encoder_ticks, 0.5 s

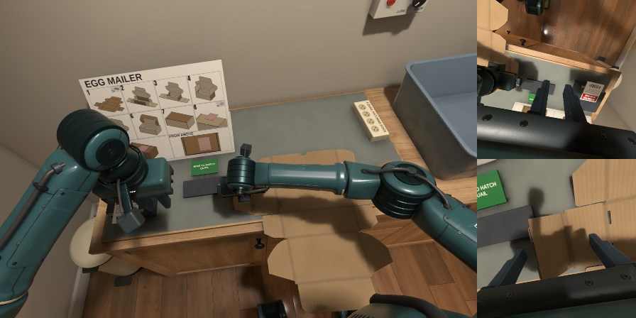R joints 76 -20 -90 57 -118 83 78, 462 185 62, 25 1 -97, 1 -100 -1, 106. L joints 109 76 -85 115 105 -109 43, 360 351 283, 0 -1 -100, -2 100 -1, 24. Torso joints 360. Base. Camera 163 174 718, 53 2 -85, -10 -99 -8
2909,1824,1025,2700,708,2994,2936,106,3289,2916,1084,3361,3243,809,2541,24,360,0,0,2048

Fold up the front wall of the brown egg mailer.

2918,1826,1032,2706,713,3003,2937,101,3289,2916,1084,3361,3243,809,2541,40,360,0,0,2048
